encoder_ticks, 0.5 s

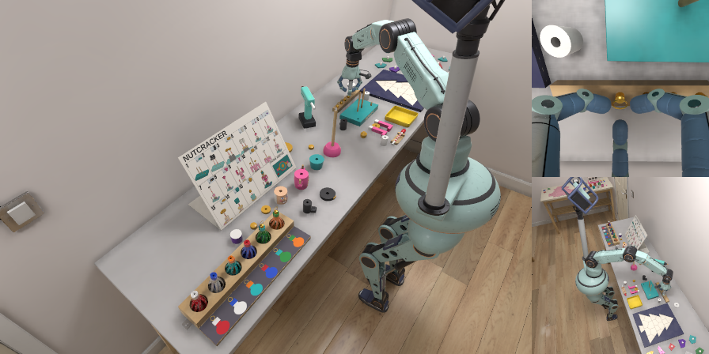R joints 34 56 60 5 58 -97, 525 -367 48, 0 0 -100, 48 87 0, 25, tips 0 -20 133, 18 10 133, -18 10 132. Torso joints 282. Base. Camera -180 1039 970, 49 -52 -70, -76 -64 -6
2435,2681,2736,2104,2708,940,25,0,-20,133,18,10,133,-18,10,132,282,0,0,2048

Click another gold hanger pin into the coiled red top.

2433,2713,2731,2106,2679,939,26,0,-20,133,18,10,132,-18,10,132,282,0,0,2048
